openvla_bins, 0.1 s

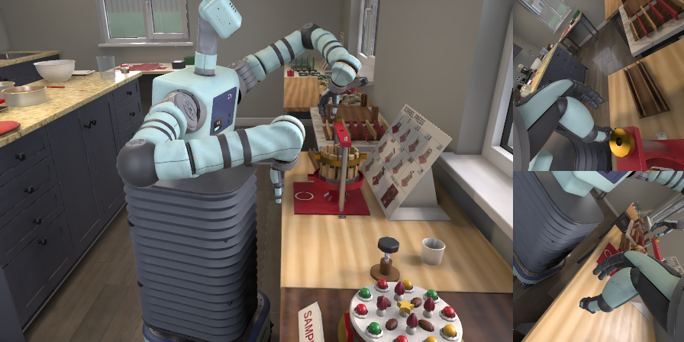R 53 57 974, 2 92 39, 6 -39 92, 44, tips 13 11 105, 20 67 106, 6 68 106. L 255 -196 1418, 2 92 38, 43 34 -84, 40, tips 7 -15 103, 20 -68 105, 5 -67 105. Base. Camera 629, -2 -92 -39

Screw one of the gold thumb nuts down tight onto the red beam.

128 128 128 128 128 128 139 128 128 128 128 128 128 128 128 128 133 128 128 128 128 128 132 129 129 128 128 128 128 128 128 128 128 128 128
